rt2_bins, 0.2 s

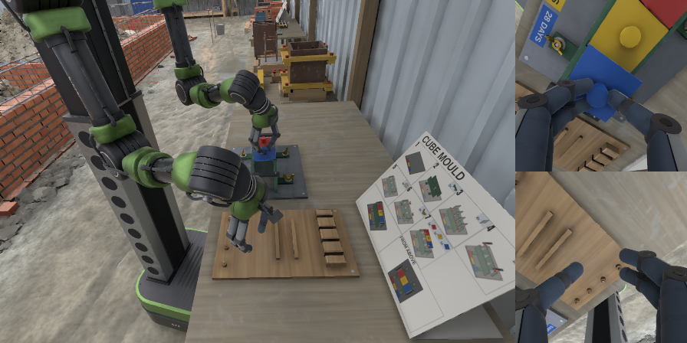R 494 -323 1013, 0 0 -100, -42 -91 0, 39, tips 0 -29 145, 12 28 147, -12 28 146. L 424 61 1001, -3 -3 -100, 70 72 -4, 13, tips 0 14 145, 12 -17 146, -12 -16 146. Base. Camera 637 -702 1500, -25 76 -60, 96 27 -6

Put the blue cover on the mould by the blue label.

0 128 128 128 128 128 128 176 128 128 128 128 128 128 128 128 128 127 124 112 127 128 126 255 128 128 128 128 128 128 128 128 128 128 128 128
